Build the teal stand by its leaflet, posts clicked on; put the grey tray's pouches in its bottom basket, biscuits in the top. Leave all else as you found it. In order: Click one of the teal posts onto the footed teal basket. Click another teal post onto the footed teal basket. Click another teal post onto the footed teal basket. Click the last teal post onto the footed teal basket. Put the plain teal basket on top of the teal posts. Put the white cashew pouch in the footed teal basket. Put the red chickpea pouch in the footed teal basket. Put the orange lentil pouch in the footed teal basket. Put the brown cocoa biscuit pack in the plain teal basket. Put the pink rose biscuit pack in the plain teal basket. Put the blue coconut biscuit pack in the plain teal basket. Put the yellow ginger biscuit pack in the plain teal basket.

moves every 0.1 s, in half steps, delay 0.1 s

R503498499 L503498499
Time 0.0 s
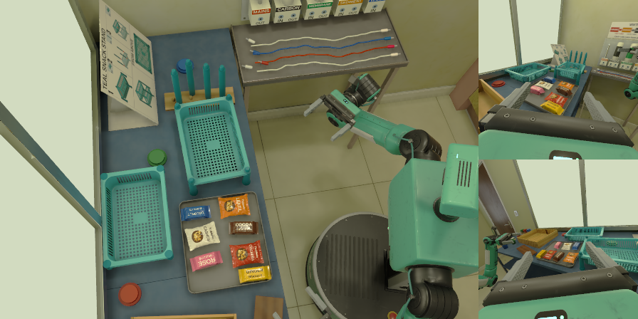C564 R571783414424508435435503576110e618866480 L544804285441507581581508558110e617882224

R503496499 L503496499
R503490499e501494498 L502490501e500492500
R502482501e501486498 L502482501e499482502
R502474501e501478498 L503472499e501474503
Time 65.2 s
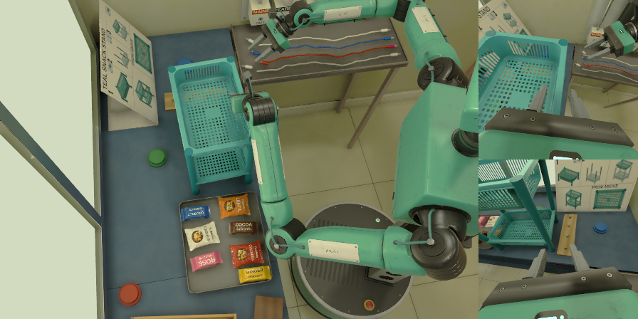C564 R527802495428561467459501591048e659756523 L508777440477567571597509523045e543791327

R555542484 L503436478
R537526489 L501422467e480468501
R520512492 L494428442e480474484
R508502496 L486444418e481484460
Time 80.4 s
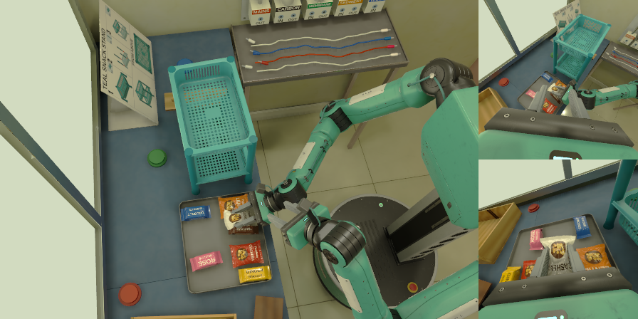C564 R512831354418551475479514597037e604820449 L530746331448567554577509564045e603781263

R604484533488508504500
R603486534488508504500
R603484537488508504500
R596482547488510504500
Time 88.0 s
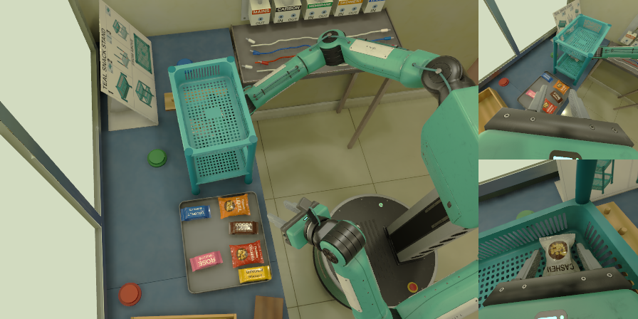C564 R471844447424565496497503600074e591779492 L530746332448567553577509564045e603781263

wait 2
R499490497495504504500
R497484498490508508500
R492478497482512512500
R491474496477516516500
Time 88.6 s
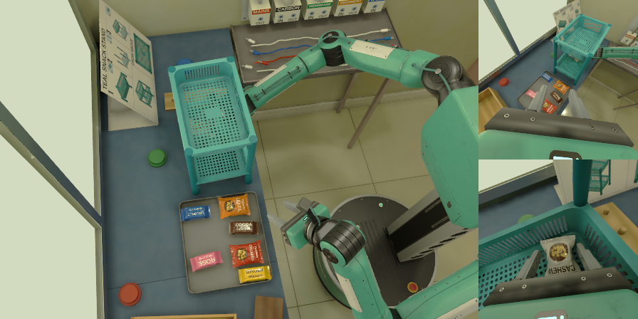C564 R470841447421561495501510600074e593780492 L530746332448567553577509564045e603781263

R490470493474516516500
R488468492473516518500
R490468490472516520500
R495470487470514518500
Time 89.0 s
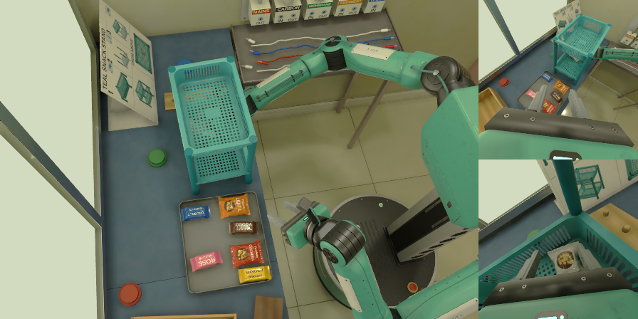C564 R467836446414550494511530595074e596787490 L530746332448567553577509564045e603781263

R500468486469514517500
R505466486469512517500
R513466485469510517500
R523460484469510517500
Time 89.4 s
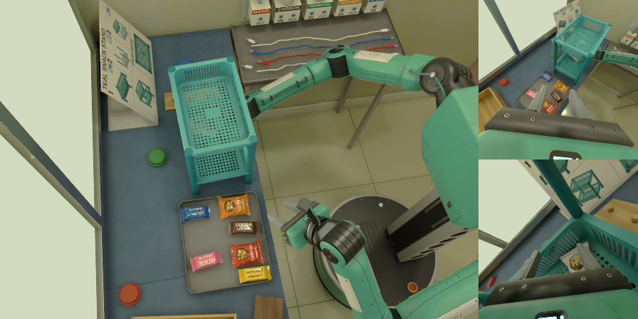C564 R468828442407536491513555583074e602795488 L530746332448567553577509564045e603781263

R544456482470508516500
R563452483474504516500
R584456487486498513500e571530520
R601462492502494508500
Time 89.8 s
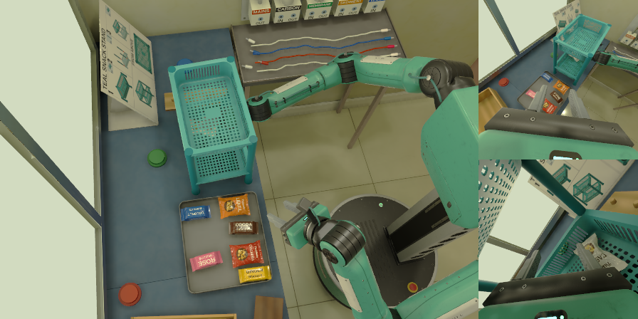C564 R480821439404526489510567573074e615803490 L530746332448567554577509564045e603781263

R606470498511492505500
R608474502514492500500
R609480504514492497500
R608484509512494496500
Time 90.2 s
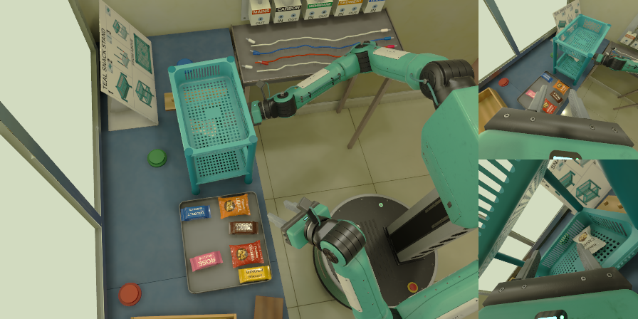C564 R505815440405527485505561579074e630797503 L530746332448567554577509564045e603781263

R610488510509494494500
R608488506506494495500
R600494486509494494500e549466531
R583502460513494495500e525490510
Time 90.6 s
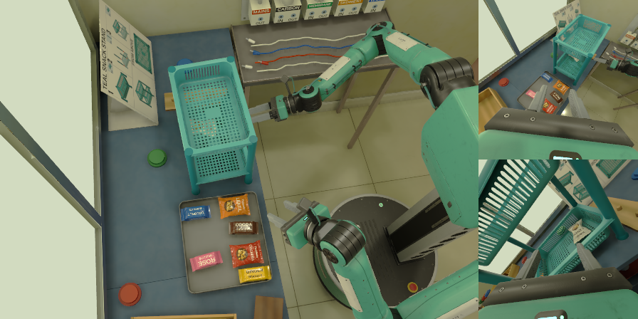C564 R526813439407532483504556583074e643787513 L530746332448567553577509564045e603781263

R551510426516494494500e485524483
R528514400516494494500e457554456
R515516386516492494500e448572438
R514516388518492495500
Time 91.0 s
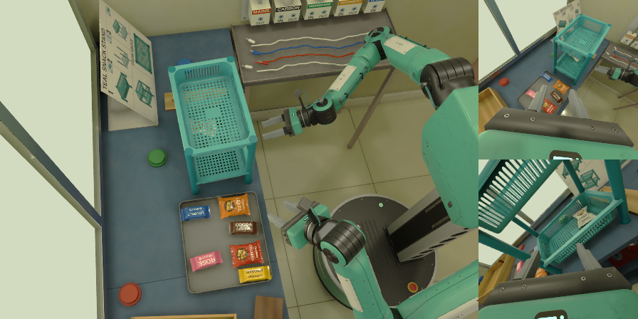C564 R531816419409537483502545589074e637796506 L530746331448567553577509564045e603781263

R517514388518492495500
R517514388518492495500
R514514388516492494500
R508516389516492494500
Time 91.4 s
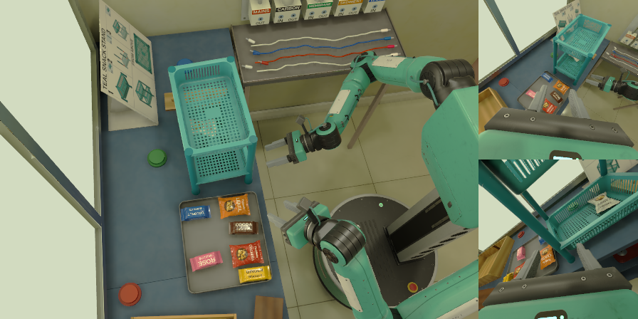C564 R533819399411542483499535594074e627810488 L530746332448567553577509564045e603781263

R504516389516492494500
R499514388516492494500
R494514389518492495500e449536390
R488514390518492495500
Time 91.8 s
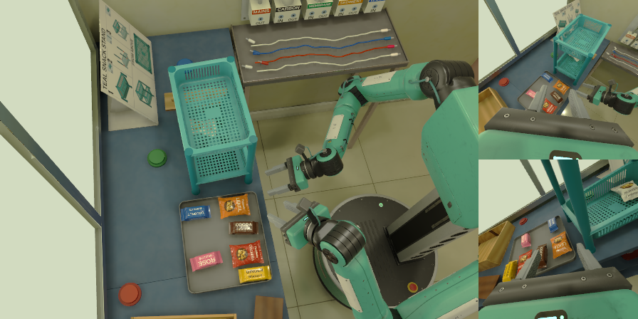C564 R533823376413547484495523597074e616819467 L530746331448567553577509564045e603781263

R484514389516492494500
R482514393516492494500
R482514393516492494500
R482514395516494494500
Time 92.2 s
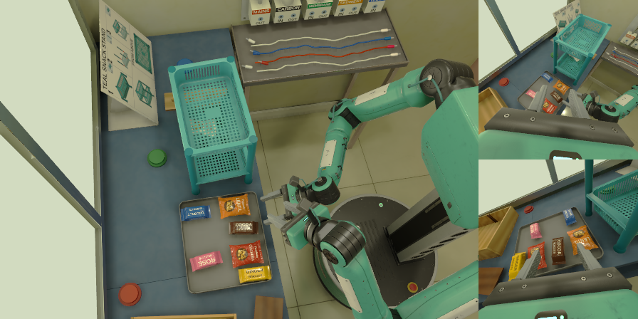C564 R528826352416552486490511599074e606821444 L530746331448567553577509564045e603781263

R484512399515494496500
R485512405513494495500
R489508427511494495500
R494506452507496497500e491490450
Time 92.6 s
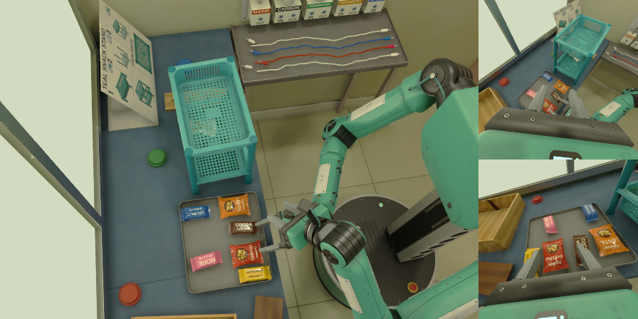C564 R524829332419557488486500599074e599818425 L530746331448567554577509564045e603781263

R498502479e498496474
R500498493500498500500e500500490
R501498503
hold
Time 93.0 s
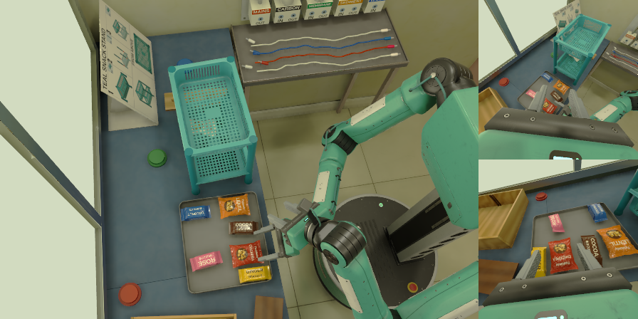C564 R524829330419557488485500599074e599818422 L530746331448567554577509564045e603781263

hold
hold
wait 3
R501498506
hold
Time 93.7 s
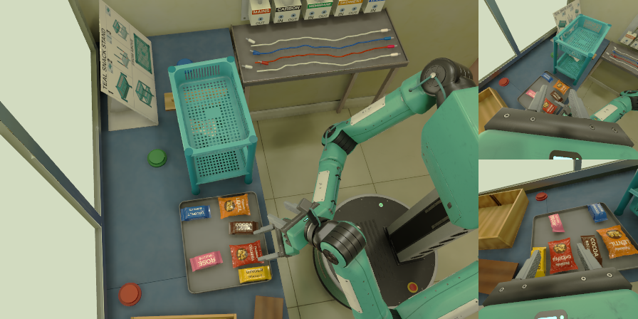C564 R524830331419557488485500599074e599818423 L530746331448567554577509564045e603781263

hold
hold
R488512499
R475528497
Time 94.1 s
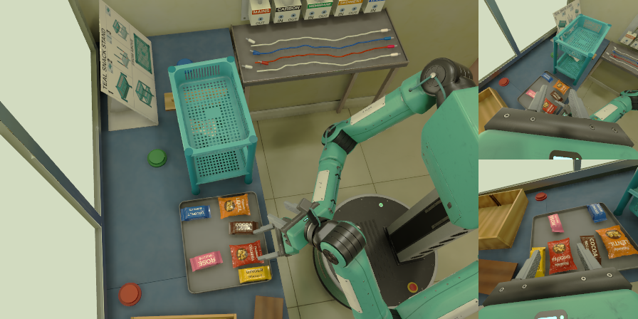C564 R523830330419557488485500599074e598818423 L530746331448567554577509564045e603781263

R461548497500498500500
R453560497
R462564498500498500500
R478560500500498500500
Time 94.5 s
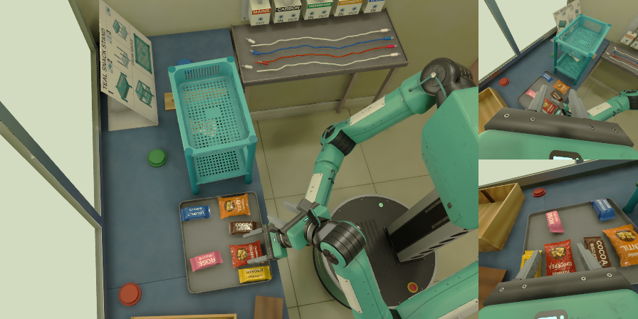C564 R514842330419557487484500599074e597817421 L530746331448567553577509564045e603781263

R492550502
R497540501
R500522500
hold
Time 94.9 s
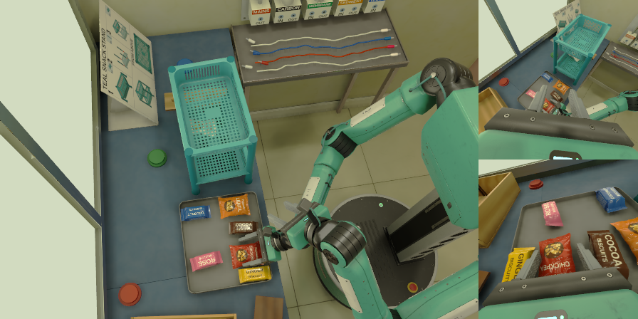C564 R513851329419557487484500599074e598818420 L530746331448567554577509564045e603781263

hold
R502500501500500500463
hold
R502498501
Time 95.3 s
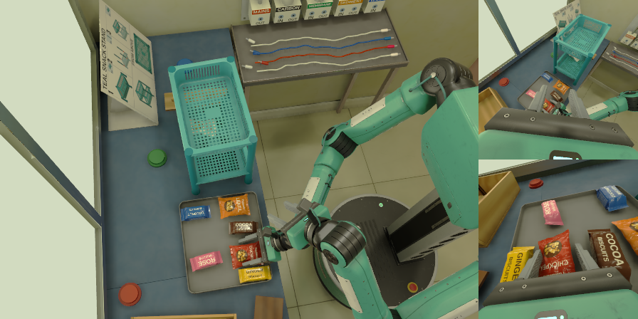C564 R513851329419557486484500599047e598818421 L530746331448567554577509564045e603781263

hold
hold
hold
hold
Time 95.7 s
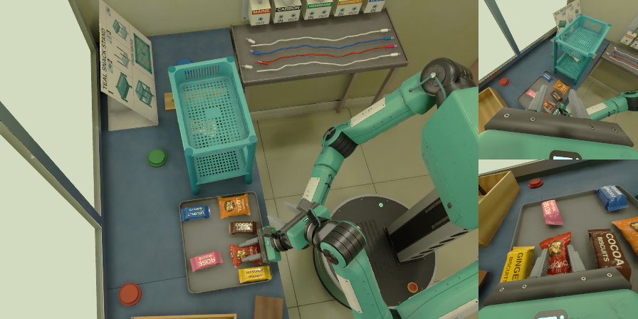C564 R513851329419557487484500599037e598818421 L530746331448567554577509564045e603781263

hold
hold
R502478501
R502454504
R511430515497500501500
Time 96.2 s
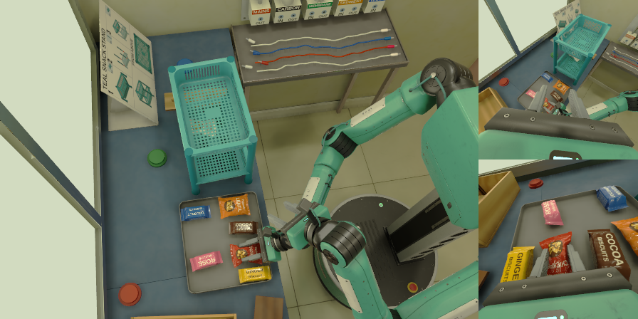C564 R513848330419557487484500599037e597817421 L530746331448567554577509564045e603781263

R526422533493502503500
R542432558489504505500
R556452577487506505500
R564468587485506507500e549524587
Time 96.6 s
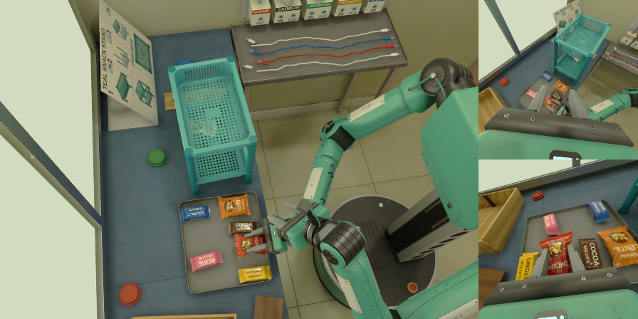C564 R519834338418555485485505599037e600819434 L530746331448567554577508564045e603781263

R564474590484506506500e557522590
R564478590484506506500
R564478590484506506500
R564478590484506509500
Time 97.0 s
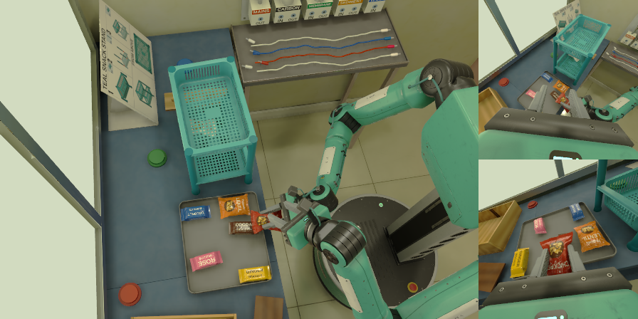C564 R534829359415549482489517598037e613823453 L530746331448567554577509564045e603781263

R561478591484506509500
R552476597483506508500
R537474601481506506500
R518474605483506508500
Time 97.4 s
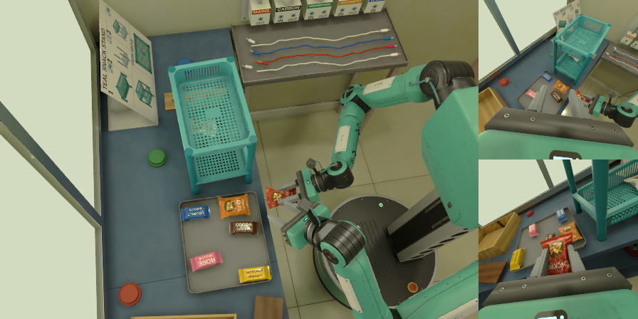C564 R545824378412542479492529595037e626819475 L530746331448567554577509564045e603781263

R501474608484506506500
R483474605484506506500
R473476603484506506500
R469476602484506506500
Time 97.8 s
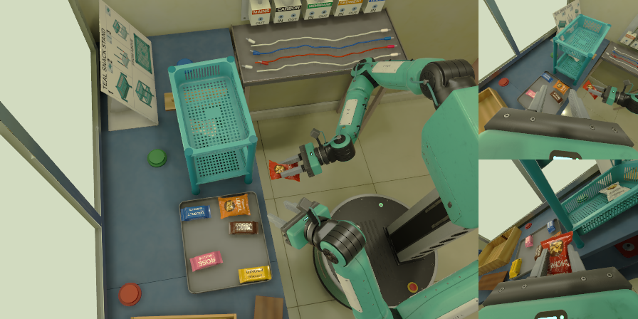C564 R543819398410537478494539592037e633806496 L530746331448567554577509564045e603781263

R467474604483506508500
R467474604484506509500
R469476602485506507500e530432555
R469476598487506505500
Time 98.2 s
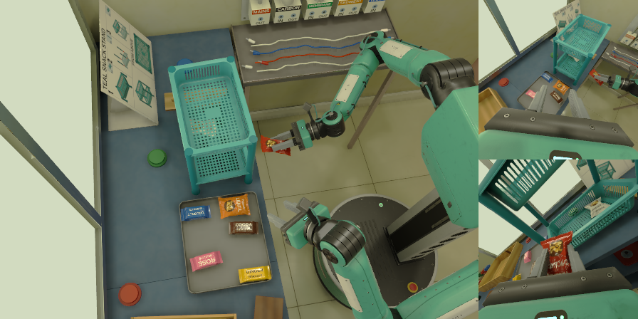C564 R536814420407530478495550587037e639790511 L530746332448567553577509564045e603781263

R472478587487506505500
R478482570489504505500
R486486549492504504500
R494492523
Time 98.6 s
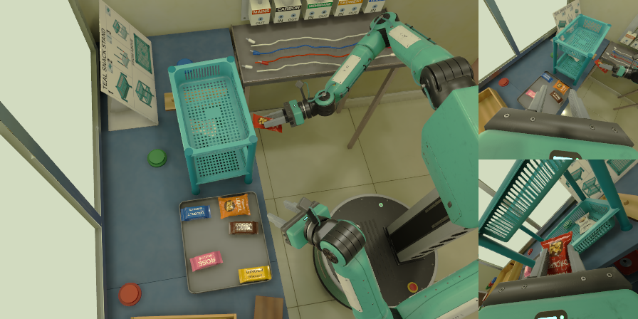C564 R530811437406525478496557582037e644780517 L530746332448567553577509564045e603781263

R500496507
hold
hold
hold
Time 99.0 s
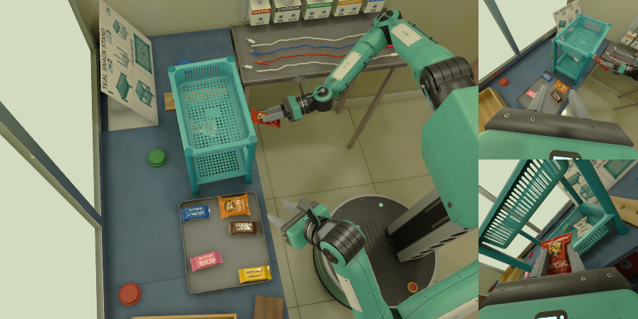C564 R529810439405524479497558581037e645780517 L530746331448567553577509564045e603781263

hold
hold
R502496497
R503496495
hold
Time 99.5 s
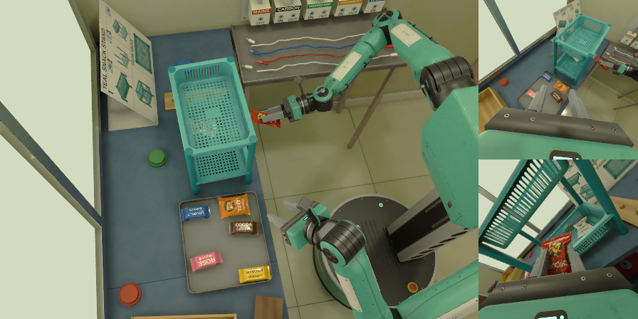C564 R529810439405524479497558581037e644780517 L530746332448567553577509564045e603781263

hold
R503498499
hold
hold
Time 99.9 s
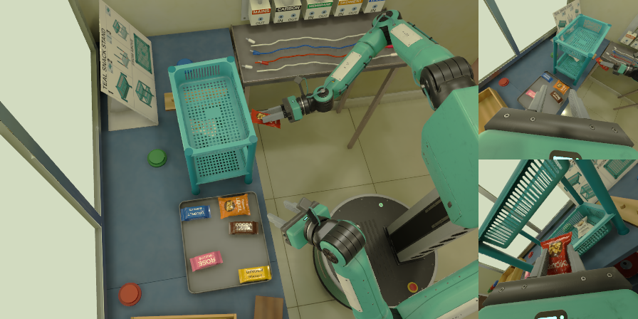C564 R529810439405524479497558581037e644780517 L530746332448567553577509564045e603781263

R482500495
R460502492
R434506483503498502500
R419510480507498505500
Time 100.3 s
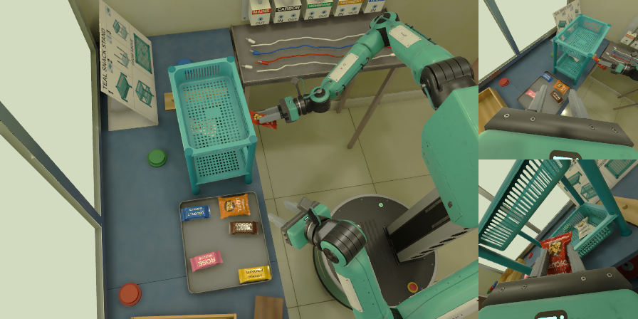C564 R523811438405524479497558582037e639784514 L530746332448567553577509564045e603781263

R409512476508498506500
R409514474507498505500
R408514471497502501500
R409516469487504498500
